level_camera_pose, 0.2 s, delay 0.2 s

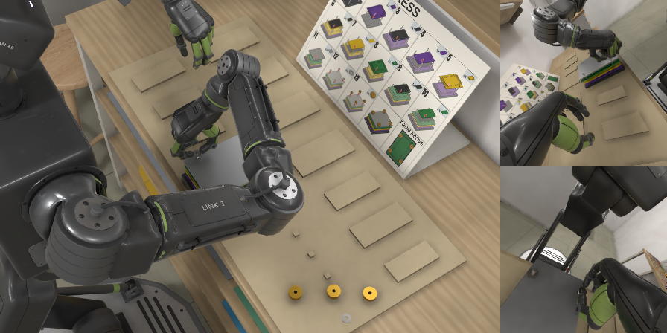R -117 1107 823, 0 100 0, -93 0 -37, 5, tips 17 32 107, 18 59 108, 6 45 65, -10 43 57, -22 41 52. L -135 1063 1061, 0 100 0, -72 1 70, 30, tips 15 -25 125, 24 -69 126, 6 -70 126, -10 -40 66, -21 -39 60. Base. Camera 1191, 0 81 58, 100 0 0
R471777456500600500407500463005t500500500i500500500m500500500r500500500l500500500 L466766515500600500428501570030t500500500i500500500m500500500r500500500l500500500 B500500500

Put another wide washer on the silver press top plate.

R471780456500600500407500463000t500504498i501495498 L466766515500600500428500570029t500499499
